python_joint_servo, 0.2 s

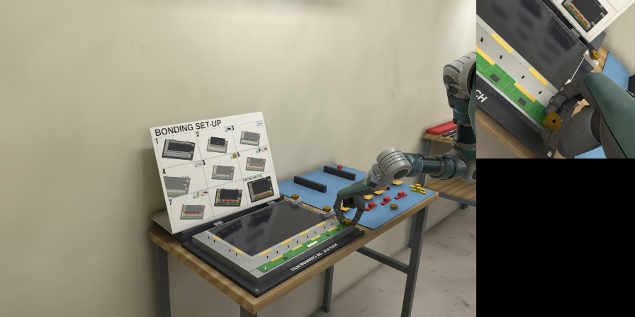R joints -29 25 -10 135 -17 -84 64, 310 -238 44, 0 0 -100, 75 -66 0, 16, tips 16 31 124, 24 62 125, 6 63 125, -10 40 64, -21 39 57. Torso joints 784. Base. Camera 693 796 565, -5 -95 -30, -100 5 1
arm.servo_j([-0.504, 0.430, -0.166, 2.363, -0.293, -1.470, 1.114])
arm.gripper.move(0.016)
arm.move_thumb(0.016, 0.031, 0.124)
arm.move_index(0.024, 0.062, 0.125)
arm.move_middle(0.006, 0.063, 0.125)
arm.move_ring(-0.010, 0.040, 0.064)
arm.move_little(-0.021, 0.039, 0.057)
torso.move(0.784)
base.move(0.000, 0.000, 0.000)

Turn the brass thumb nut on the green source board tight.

arm.servo_j([-0.469, 0.354, -0.172, 2.351, -0.363, -1.558, 1.157])
arm.gripper.move(0.001)
arm.move_thumb(0.018, 0.058, 0.113)
arm.move_index(0.021, 0.046, 0.120)
arm.move_middle(0.005, 0.047, 0.118)
arm.move_ring(-0.010, 0.040, 0.061)
arm.move_little(-0.020, 0.039, 0.056)
